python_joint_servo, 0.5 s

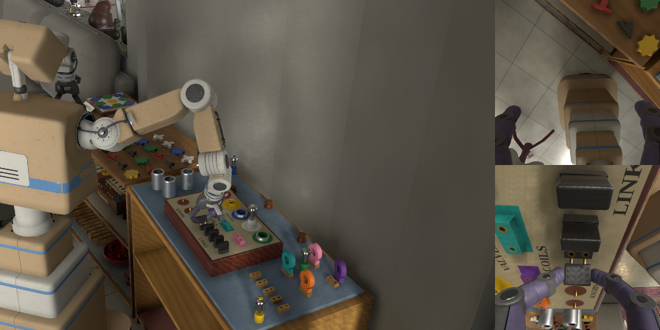R joints 153 54 85 110 62 29 -25, 117 -553 104, 35 32 -88, -67 74 0, 24, tips 0 -21 146, 0 20 146. L joints 132 -2 -113 80 -73 42 -99, 404 69 255, 0 0 -100, 0 -100 0, 126, tips 0 75 146, 0 -74 147. Torso joints 396. Base. Camera -1322 -980 1079, 87 18 -46, 23 -97 6
right.servo_j([2.668, 0.939, 1.485, 1.926, 1.080, 0.508, -0.444])
right.gripper.move(0.024)
right.move_thumb(0.000, -0.021, 0.146)
right.move_index(0.000, 0.020, 0.146)
left.servo_j([2.304, -0.042, -1.972, 1.396, -1.275, 0.738, -1.731])
left.gripper.move(0.126)
left.move_thumb(0.000, 0.075, 0.146)
left.move_index(0.000, -0.074, 0.147)
torso.move(0.396)
base.move(0.000, 0.000, 0.000)

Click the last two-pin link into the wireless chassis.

right.servo_j([2.677, 0.943, 1.465, 1.911, 1.092, 0.519, -0.439])
right.gripper.move(0.009)
right.move_thumb(0.000, 0.000, 0.137)
right.move_index(0.000, -0.010, 0.132)
